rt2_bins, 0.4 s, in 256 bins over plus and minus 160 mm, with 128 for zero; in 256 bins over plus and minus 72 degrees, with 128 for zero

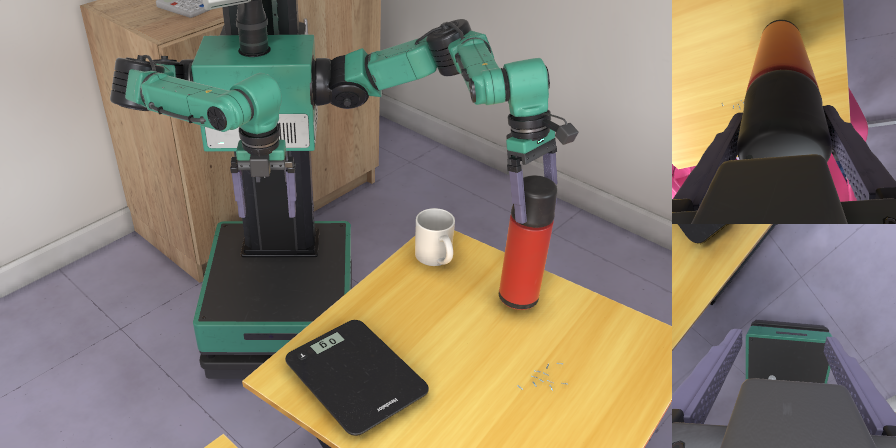R 447 57 214, 0 0 -100, 0 -100 0, 80. L 471 537 235, 20 17 -97, -65 76 0, 73. Camera 1541 227 1008, -80 -3 -60, -2 100 -2

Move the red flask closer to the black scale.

0 128 128 128 128 128 128 0 128 128 136 128 128 128 67
